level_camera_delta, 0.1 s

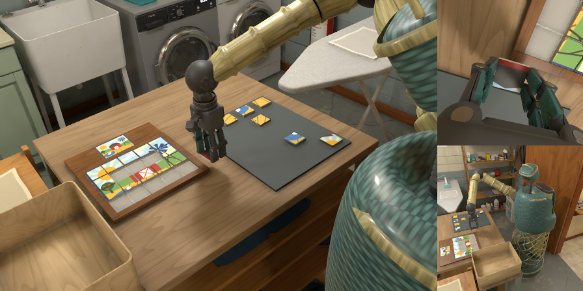R -81 723 960, 1 100 0, -65 0 76, 50. Base. Camera 794, -5 59 80, 100 8 0

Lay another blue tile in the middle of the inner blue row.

R449500503500461500496 B500500500
